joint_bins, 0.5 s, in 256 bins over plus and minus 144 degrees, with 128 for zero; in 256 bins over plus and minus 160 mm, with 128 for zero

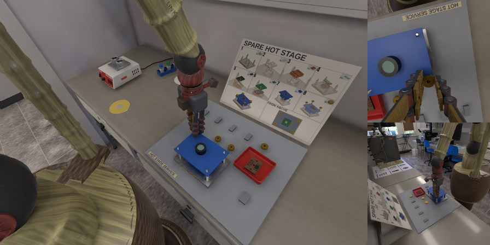R joints -66 8 41 104 0 27 -163, 214 418 113, 0 0 -100, -76 65 0, 22. Torso joints 256. Base. Camera 335 0 615, -25 64 -73, 96 25 -10

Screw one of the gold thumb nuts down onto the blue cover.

128 128 128 128 128 128 173 33 128 128 128 128
